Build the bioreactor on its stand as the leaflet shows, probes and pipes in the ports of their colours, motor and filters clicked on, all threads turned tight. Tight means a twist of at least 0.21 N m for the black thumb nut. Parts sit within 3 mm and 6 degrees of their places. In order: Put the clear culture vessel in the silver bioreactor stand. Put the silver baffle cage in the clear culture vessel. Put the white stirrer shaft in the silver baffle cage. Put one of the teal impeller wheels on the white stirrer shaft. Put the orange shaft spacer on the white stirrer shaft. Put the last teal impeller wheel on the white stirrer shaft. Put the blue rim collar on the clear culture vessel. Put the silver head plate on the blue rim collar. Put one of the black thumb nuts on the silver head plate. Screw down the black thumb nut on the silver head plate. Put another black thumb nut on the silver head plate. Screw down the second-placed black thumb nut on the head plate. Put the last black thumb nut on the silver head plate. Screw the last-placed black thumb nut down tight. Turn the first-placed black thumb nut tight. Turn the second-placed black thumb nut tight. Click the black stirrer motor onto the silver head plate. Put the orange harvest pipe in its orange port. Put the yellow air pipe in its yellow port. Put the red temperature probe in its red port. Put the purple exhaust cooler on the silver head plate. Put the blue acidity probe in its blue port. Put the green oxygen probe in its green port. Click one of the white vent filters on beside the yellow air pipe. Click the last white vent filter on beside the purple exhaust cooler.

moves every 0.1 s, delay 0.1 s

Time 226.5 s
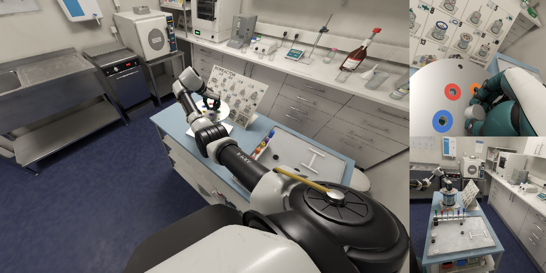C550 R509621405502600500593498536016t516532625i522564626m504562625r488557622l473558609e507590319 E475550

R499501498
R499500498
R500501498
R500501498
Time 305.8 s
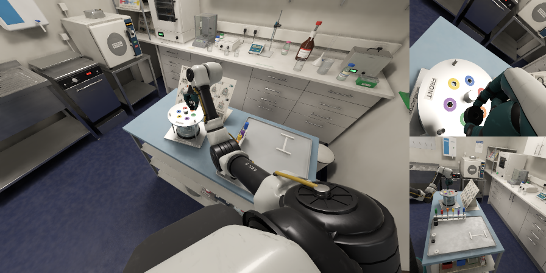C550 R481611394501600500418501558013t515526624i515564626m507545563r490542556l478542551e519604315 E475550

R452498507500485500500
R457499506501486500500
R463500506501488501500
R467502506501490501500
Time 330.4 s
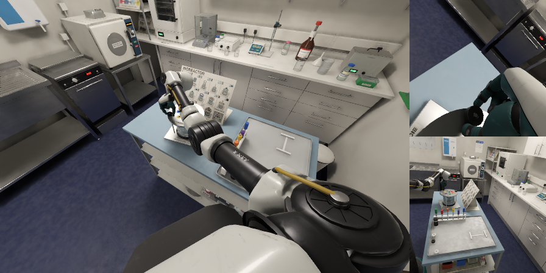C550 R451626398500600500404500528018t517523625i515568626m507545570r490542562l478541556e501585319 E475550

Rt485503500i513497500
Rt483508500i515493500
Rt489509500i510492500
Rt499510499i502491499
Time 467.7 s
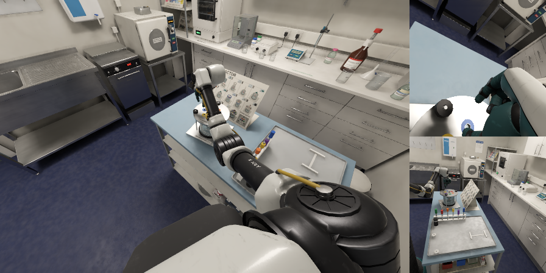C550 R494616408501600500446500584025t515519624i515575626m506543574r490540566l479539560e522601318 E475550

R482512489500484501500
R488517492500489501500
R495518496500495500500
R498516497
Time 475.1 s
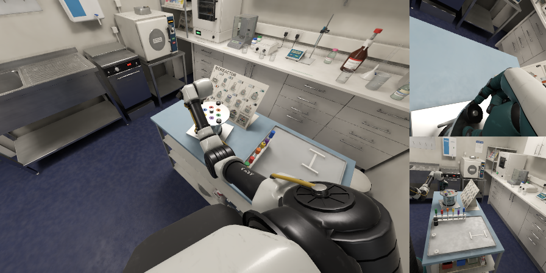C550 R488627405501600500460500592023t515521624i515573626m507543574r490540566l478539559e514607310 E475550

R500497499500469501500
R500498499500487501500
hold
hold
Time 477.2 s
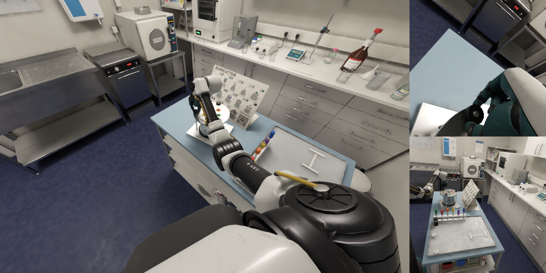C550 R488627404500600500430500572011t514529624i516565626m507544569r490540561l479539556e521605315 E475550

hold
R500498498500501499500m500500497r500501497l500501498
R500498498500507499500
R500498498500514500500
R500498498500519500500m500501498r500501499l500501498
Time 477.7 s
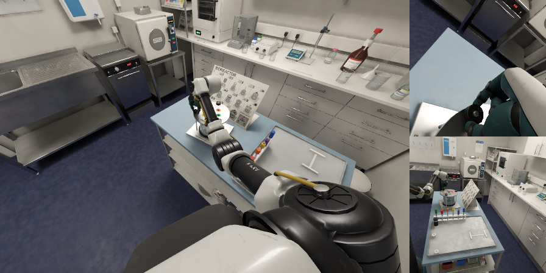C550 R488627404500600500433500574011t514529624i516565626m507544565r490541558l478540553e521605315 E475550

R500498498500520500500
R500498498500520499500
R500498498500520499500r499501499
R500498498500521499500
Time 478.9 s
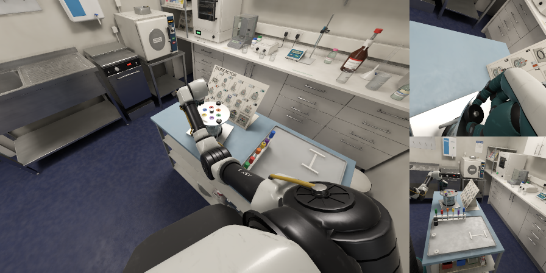C550 R488627404500600500488500599011t512529624i517565626m507545563r490543556l478541551e511607309 E475550

R501498498500508500500
R501498498500508500500
R500498498500508499500
R500498498500507499500
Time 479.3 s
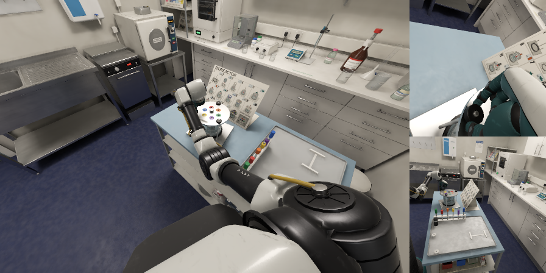C550 R488627404499600500498500600011t513529624i516565626m507545563r490543556l478541551e510607308 E475550

R500498498500507499500
R501498498500507500500
R500498498500508500500
R500498498500508499500
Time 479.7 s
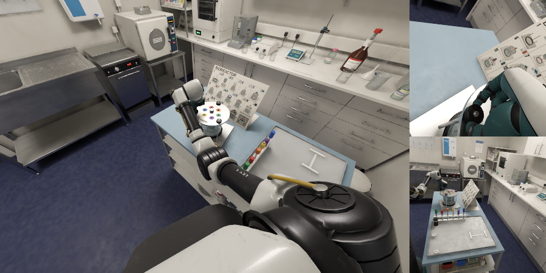C550 R488627405500600500506500600011t513529624i516565626m507545563r490543556l478541551e508606308 E475550

R500498498500508499500t512535484
R501498498500508500500
R501498498500508500500
R499498498500498500500
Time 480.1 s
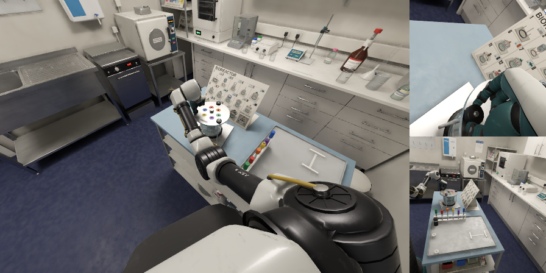C550 R488627405500600500516500599011t513528624i516565626m507545563r490543556l478541551e507605308 E475550

R499498498
hold
hold
hold
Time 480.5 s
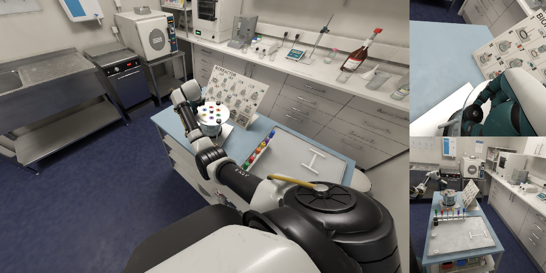C550 R488627405500600500514500599011t516528624i515565626m507545563r490543556l478541551e507606308 E475550

Rt505522492i503477492
Rt501504499i500496499
Rt500498500i500502500
Rt501497500i501503500
Rt501493500i500507500m500500502r500499501l500499501
Rt501492500i501507499m500499506r500500503
Rt500495500i500504499r500499504l500499504
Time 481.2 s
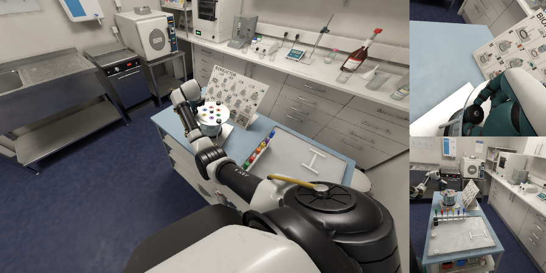C550 R487627405500600500514500599018t516524624i515570626m507545563r490543556l478541551e507605308 E475550

Rt499499500m499500506r500497505
R500498499500494500500i499499500m499500505r500498506l501499506
R500498499500478500500m500500505
R500498499500464500500m500500502r500501503l501499504
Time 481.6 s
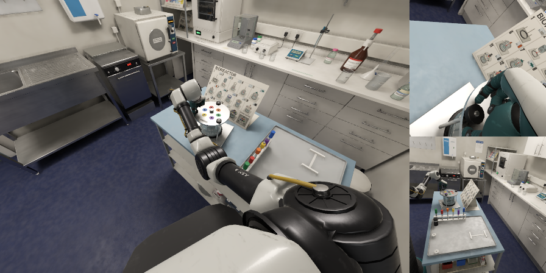C550 R487627405500600500512500599024t515520624i515574625m506544571r490540562l478540556e507606308 E475550

R500498499501458500500m500500502r500500502
R500498498500457500500m500500501
R500498498500456500500
R499497499500463501500
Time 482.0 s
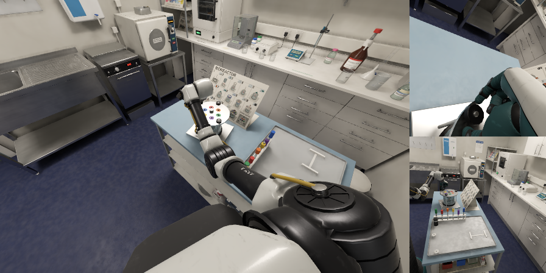C550 R487627405501600500459501591023t515520624i515574625m506543574r490540566l479539559e516607311 E475550

R499498498500478501500
R499497498
hold
hold
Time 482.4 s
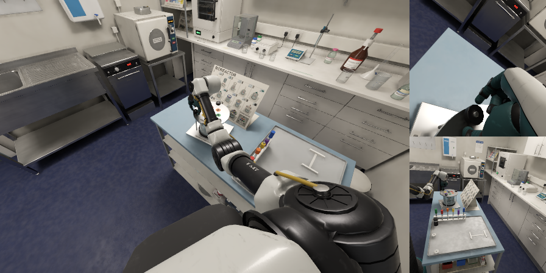C550 R487627405500600500431500572023t515520624i515574625m506543574r490540566l479539559e521605315 E475550

hold
R501499499t500504500i500496500
hold
Rt500504500i500496500
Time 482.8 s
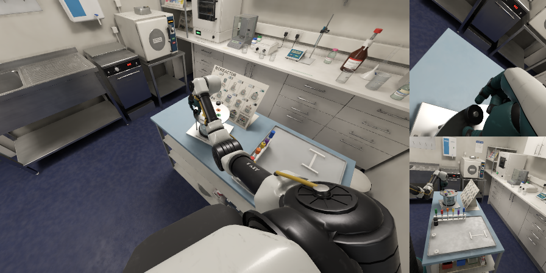C550 R488627405500600500431500572022t515521624i515573625m506543574r490540566l479539559e521605315 E475550

Rt500503500i500496500
Rt500503500i500496500
Rt500503500i500496500
Rt500503500i500496500
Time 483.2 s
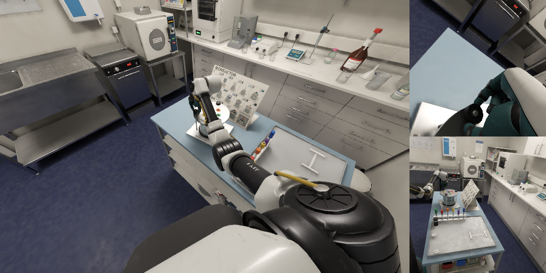C550 R488627405500600500431500572015t515525624i515568625m506543574r490540566l479539559e521605315 E475550

Rt500503500i500501500
Rt501512497i502487496m500500499r500500499l500501499
Rt502525491i504474490m500500497r500500497l501500498
Rt504535485i506464484l501500497
Ri507466484m500500497r500500497l501500497
R500498498i507465484m500500497r500500497
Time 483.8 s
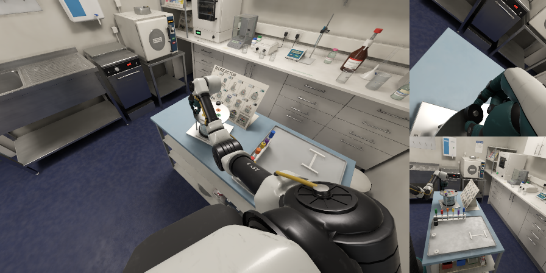C550 R488627405500600500431500572010t515529624i515565625m506543571r490540563l479539557e521605315 E475550

Rt504535485m500500497r500500497l500500498
Rm500500497r500500497l500500498
hold
R500498498500504500500m500500497r500501497l500501498
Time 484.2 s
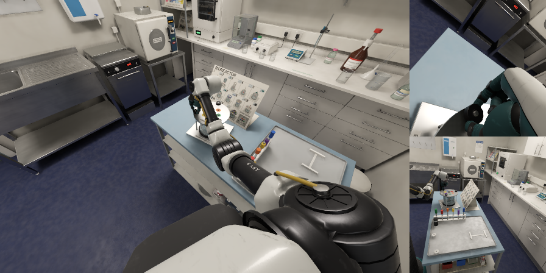C550 R488627405500600500431500572010t515529624i515565625m507544568r490540560l479539554e521605315 E475550

R500498498500512500500
R500498498500517500500m500500497r500501498l500501498
R500498499500520500500
R500498499500520500500t509534485m500501498r500501499l500501499
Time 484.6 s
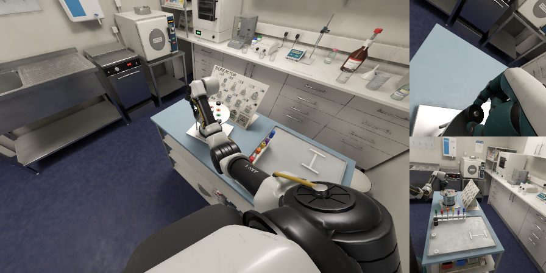C550 R488627404500600500444500583010t511529624i515565625m507544564r490541557l478540552e520606313 E475550

R501498499501521499500
R501498499501518499500t513535485i506466484m500501499r499501499l500501499
R502498499500513499500
R502498499500509500500t516535485r500501499
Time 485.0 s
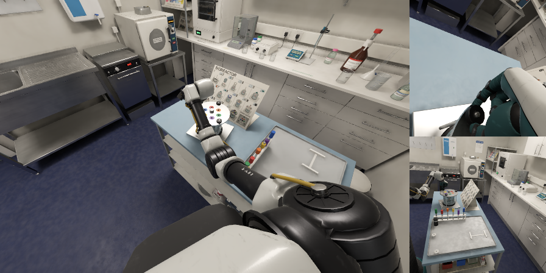C550 R488627405499600500466500594010t507530623i517565625m507545563r490542556l478541551e516608310 E475550

R500498499500499500500
Rt518535484
hold
Rt519536484
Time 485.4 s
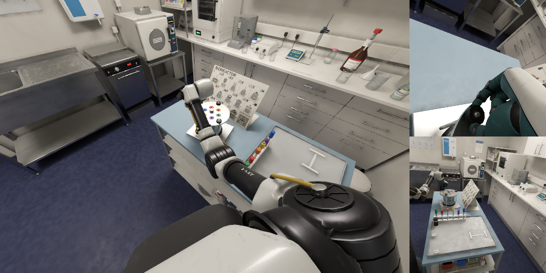C550 R487627405499600500466499594010t507529623i517564625m507545563r490543556l478542551e515608310 E475550

hold
Rt515530488i503472488
Rt507512497i501489497
R500498498t500499500i499501500
Rt499497500i498503500
Rt500495500i499504500
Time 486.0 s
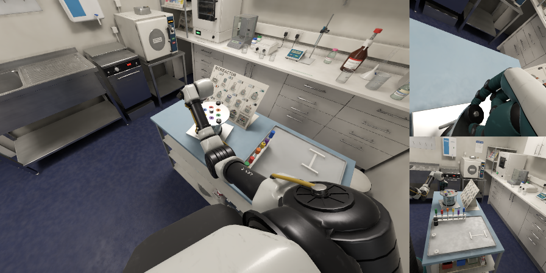C550 R487627405499600500466500594012t508528623i518566625m507545563r490543556l478542551e515608310 E475550

Rt504491500i498508500m500499505r500498503l500499501
Rt506493501i498509500m500498507r500498506l501498505
Rt506497501i498504500m500498507r500499505l500499504
Ri499499500m500500506r500500503l501499506
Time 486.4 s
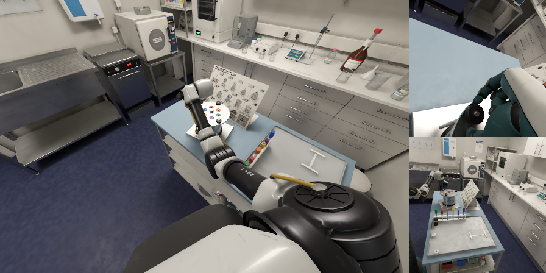C550 R487627404499600500467500594024t511520624i516574626m507543567r490541559l478540552e515608310 E475550

Rt502501500m500501504r500500502
Rm500501503r500500502l501499504
Rr500500502l500500502
Rr500500502
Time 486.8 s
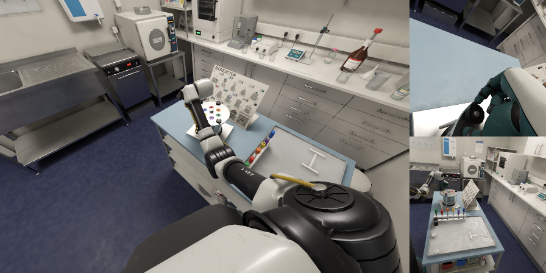C550 R487627404499600500467500594023t514520624i515573626m507544574r490541563l479539559e515608310 E475550

Rr500500502
R499493499t501493500i500507500
R499482498r500499501
R503474490500499501500
R509475474499497504500
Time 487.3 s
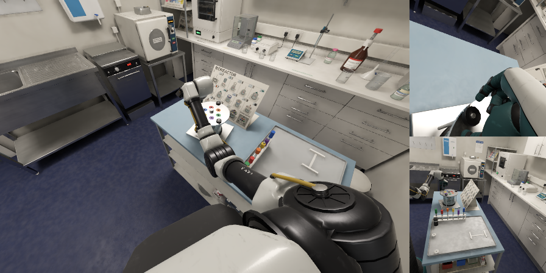C550 R487623404499600500467500594032t515515624i515579626m507544574r490540566l479539559e514607311 E475550

R517484457498496506500
R522495444496494508500
R523503440495493509500
R523507440495493509500
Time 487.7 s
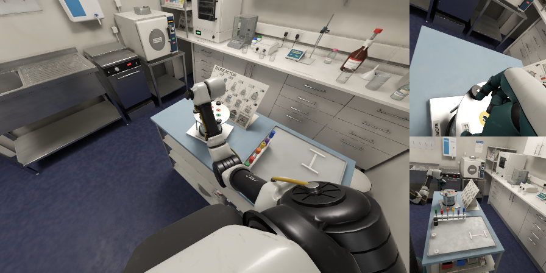C550 R494618387490599497461499592033t515514624i515580626m507544574r490540566l479539559e522615305 E475550

R520508445495494508500
R518509450495494507500
R515510457496495506500
R511512465497496505500
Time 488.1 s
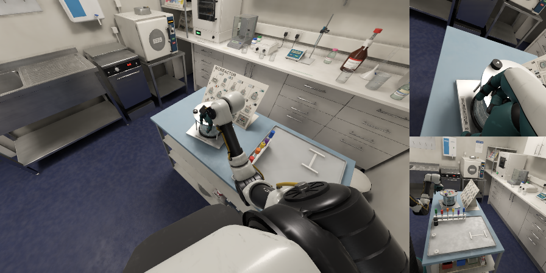C550 R502622366481598491454499589033t515514624i515580626m507544574r490540566l479539559e542625293 E475550

R508514475497497504500
R504515484498498503500
R501512492
hold
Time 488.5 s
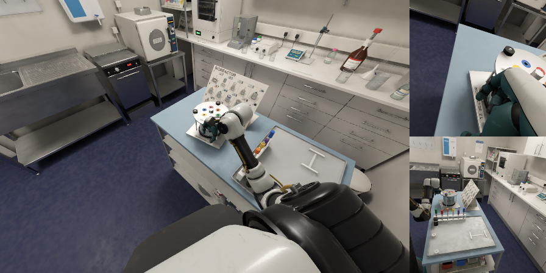C550 R504628357476596487451499587033t515514624i515580626m507544574r490540566l479539559e558627285 E475550

R499501499
hold
hold
hold
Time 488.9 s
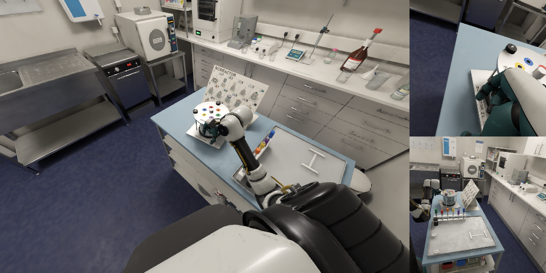C550 R505629357476596487451499587033t515514624i515580626m507544574r490540566l479539559e559627283 E475550

hold
R498499500
hold
R498499500
R499499500
hold
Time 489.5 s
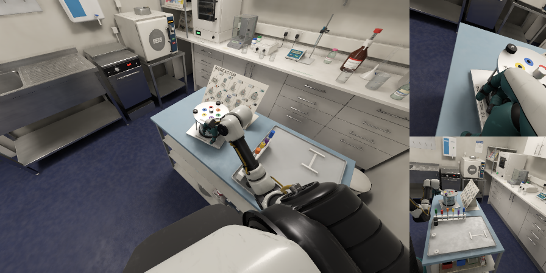C550 R504629357476596487451499587033t515514624i515580626m507544574r490540566l479539559e559627283 E475550

hold
hold
B500500493
B500500480
B500500464
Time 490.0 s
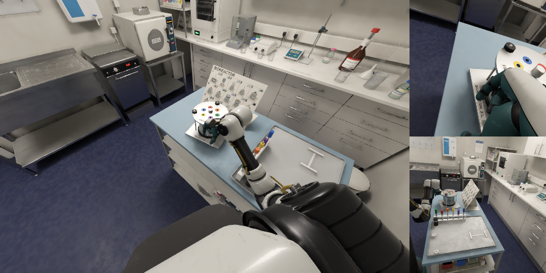C550 R505629357476596487451499587033t515514624i515580626m507544574r490540566l479539559e558627283 E475550

B500500451
B500500439
B500500432
B500500429
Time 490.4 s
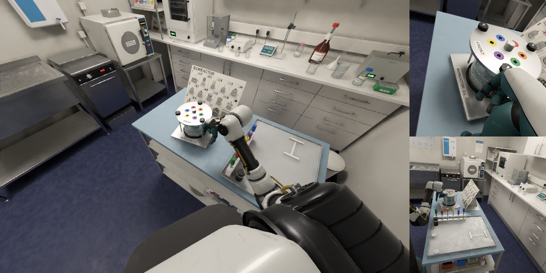C550 R505629357476596487451499587033t515514624i515580626m507544574r490540566l479539559e558627284 E475550

B500500428
B500500432
B500500440
B500500451
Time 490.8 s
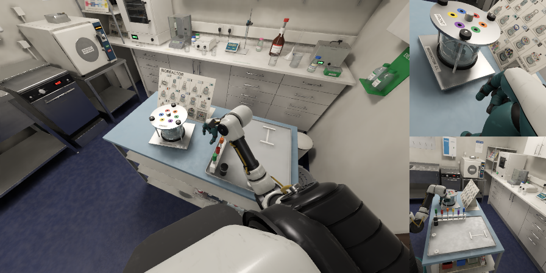C550 R504629357476596487451499587033t515514624i515580626m507544574r490540566l479539559e558627284 E475550

B500500465
B500500481
hold
hold
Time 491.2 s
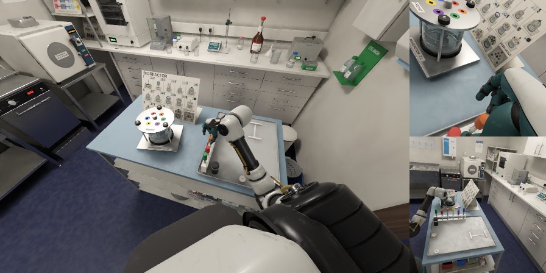C550 R504629357476596487451499587033t515514624i515580626m507544574r490540566l479539559e559627283 E475550

hold
hold
hold
R502492492499499501500
R506486484499499502500
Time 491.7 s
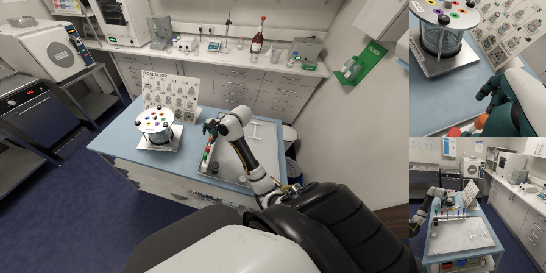C550 R505629357476596487451499587033t515514624i515580626m507544574r490540566l479539559e559627283 E475550

R511485475498498503500
R513488469497497504500
R513499466497496505500
R513514465496496506500
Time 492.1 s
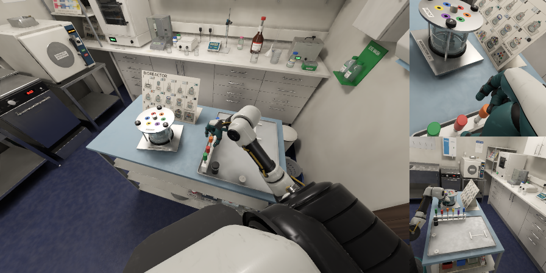C550 R509625348473595484448499586033t515514624i515580626m507544574r490540566l479539559e579620281 E475550

R510525469496497505500
R506530476497498504500
R503530485499498502500
R501527491499499501500
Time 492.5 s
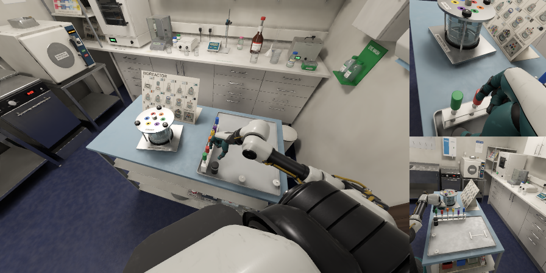C550 R513633336468592479445500583033t515514624i515580626m507544574r490540566l479539559e602602274 E475550

R500522494499499501500
R500518495
R500511497
R500505499
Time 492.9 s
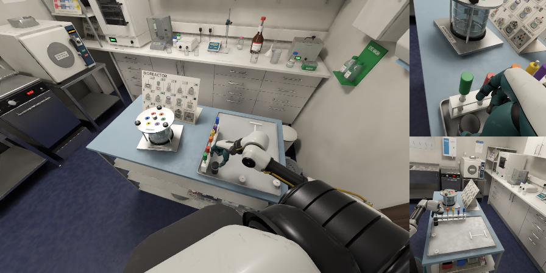C550 R514642333466591477443500582033t515514624i515580626m507544574r490540566l479539559e600607266 E475550

hold
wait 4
R498499501
hold
hold
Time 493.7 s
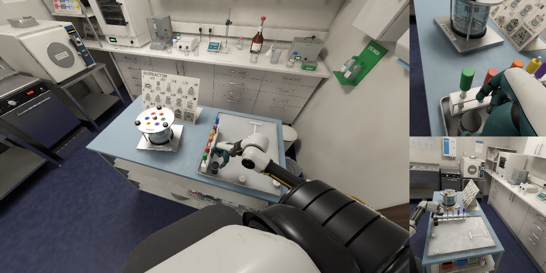C550 R514644333467591477443500582033t515514624i515580626m507544574r490540566l479539559e600607265 E475550

hold
R498504500
R498509500
R498513500
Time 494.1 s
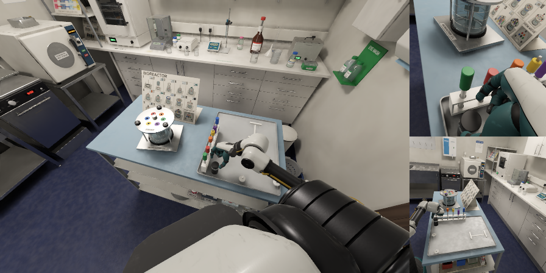C550 R514645333467591477443500582033t515514624i515580626m507544574r490540566l479539559e599608265 E475550

R498515500
R498515500
R498513500
R498510501500500500500
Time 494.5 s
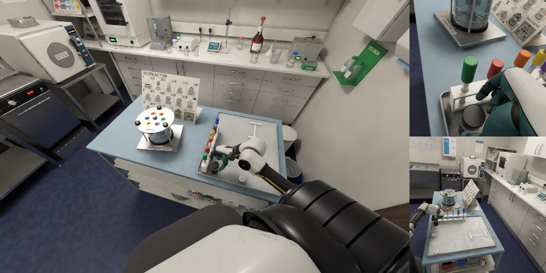C550 R514651333466591477443500582033t515514624i515580626m507544574r490540566l479539559e594614261 E475550

R499508501
R499506500
R499505500
hold
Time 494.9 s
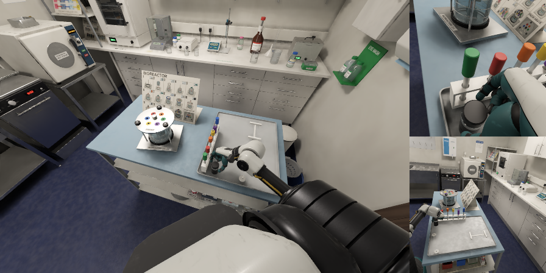C550 R514655333466591477443500582033t515514624i515580626m507544574r490540566l479539559e591617259 E475550

R498500500
hold
Rt500506500i500495500
hold
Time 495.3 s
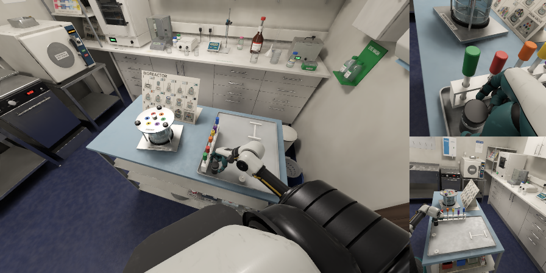C550 R514655333466591477443500582033t515514624i515580626m507544574r490540566l479539559e590617258 E475550

Ri500495500
Rt500504500i500495500
Ri500495500
Rt500503500i500494500
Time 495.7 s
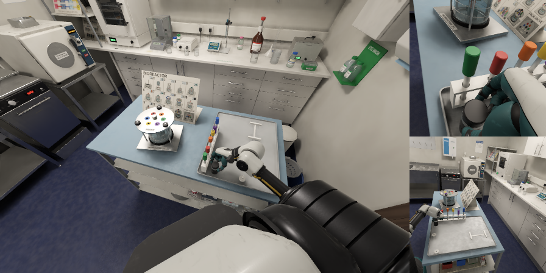C550 R514655333466591477443500582023t516520624i515573626m507544574r490540566l479539559e590617258 E475550

Rt500504500i500494500
Ri500499500
Rt500507499i501491498
Rt501521494i503477493m500500497r500501498l500500498
Rt503534488i505465486r500500497
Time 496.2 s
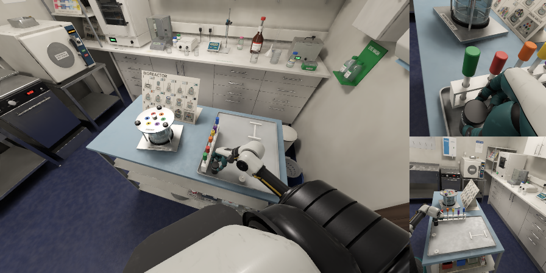C550 R514655333466591477443500582019t515522624i515570626m507544574r490540566l479539559e590617258 E475550

Rt504536486i506464484m500500497r500500497l501500497
Rt504537485i506462483m500500497r500500497
Rm500500497r500500497l501501498
Rm500500497r500500497l500500498
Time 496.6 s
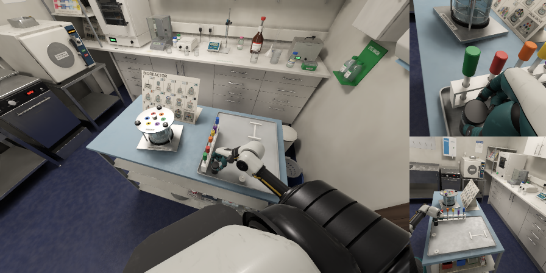C550 R514655333466591477443500582017t515524624i515569625m507544569r490540562l479539556e590617258 E475550

Rm500500497r500500497l500500498
hold
Rm500500497r500501498l500501498
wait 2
R500499500m500501498r499501499l500501498
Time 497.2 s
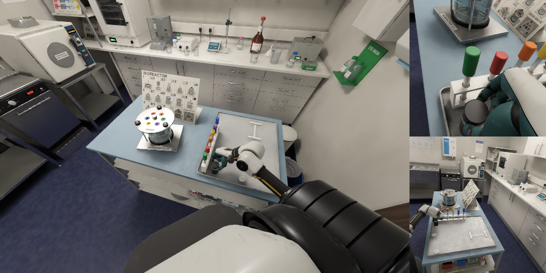C550 R514655333466591477443500582017t516524624i514569625m507544565r491541558l479541553e590617258 E475550

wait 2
Rt503536485r500501499
hold
R498498500
R499488501
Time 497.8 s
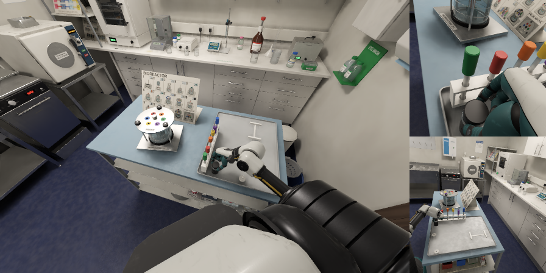C550 R514655333466591477443500582018t515524624i514569625m507545563r490542556l478541551e591617258 E475550

R499475502
R498460505500499499500
R497450509500498498500
R496441515500497496500
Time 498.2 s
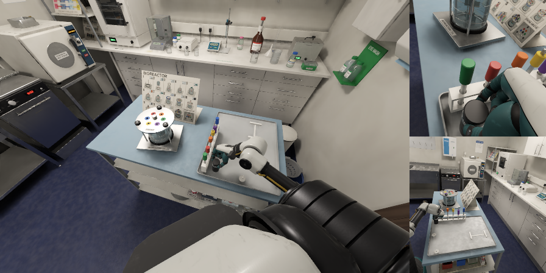C550 R514647334467592477443500582018t515524624i514569625m507545563r490542556l478541551e597611264 E475550

R495440519500497495500
R490448522500497496500
R484458523500497497500
R479465522499497498500
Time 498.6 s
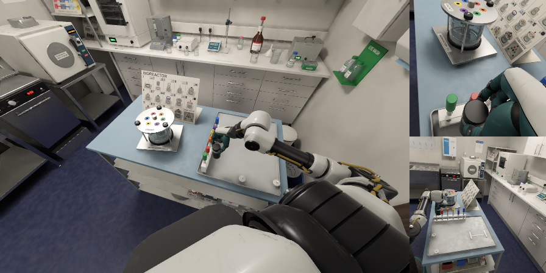C550 R513625340473593476440503580018t515524624i514569625m507545563r490542556l478541551e603596283 E475550

R475473521
R472481521500498499500
R471486521500498500500
R467488523500498500500
